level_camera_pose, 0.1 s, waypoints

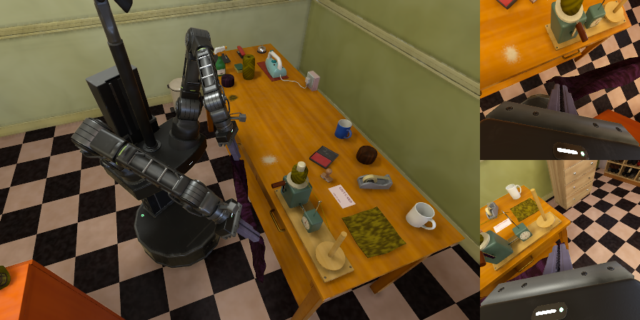R 48 795 382, 69 71 -15, -18 -3 -98, 4. L -14 800 742, 30 94 -16, -30 -7 -95, 5. Camera 1823, 0 74 67, 100 0 0
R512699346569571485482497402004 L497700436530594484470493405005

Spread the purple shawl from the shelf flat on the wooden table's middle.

R512689345569571485482497402000 L496690435530594484470493405000
